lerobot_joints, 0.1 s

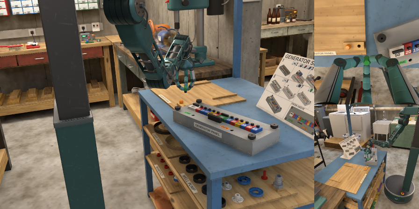R joints -47 31 88 9 -79 168, 425 395 137, 1 0 -100, -49 -87 0, 16, tips 0 -16 152, 14 8 152, -14 8 152. Torso joints 713. Base. Camera -113 -959 576, 26 90 -34, 95 -30 -6
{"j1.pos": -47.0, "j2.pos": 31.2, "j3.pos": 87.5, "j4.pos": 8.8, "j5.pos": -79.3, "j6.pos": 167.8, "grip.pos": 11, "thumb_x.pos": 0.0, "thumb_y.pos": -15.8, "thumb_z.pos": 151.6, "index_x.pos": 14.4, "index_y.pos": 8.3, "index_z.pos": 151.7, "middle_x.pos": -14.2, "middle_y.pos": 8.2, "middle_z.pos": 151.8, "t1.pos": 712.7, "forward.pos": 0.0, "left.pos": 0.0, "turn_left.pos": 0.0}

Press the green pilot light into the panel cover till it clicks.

{"j1.pos": -41.5, "j2.pos": 22.8, "j3.pos": 104.1, "j4.pos": 12.3, "j5.pos": -88.8, "j6.pos": 164.6, "grip.pos": 1, "thumb_x.pos": 0.0, "thumb_y.pos": -1.8, "thumb_z.pos": 144.4, "index_x.pos": -3.5, "index_y.pos": -2.1, "index_z.pos": 141.0, "middle_x.pos": 3.7, "middle_y.pos": -2.1, "middle_z.pos": 141.0, "t1.pos": 712.7, "forward.pos": 0.0, "left.pos": 0.0, "turn_left.pos": 0.0}
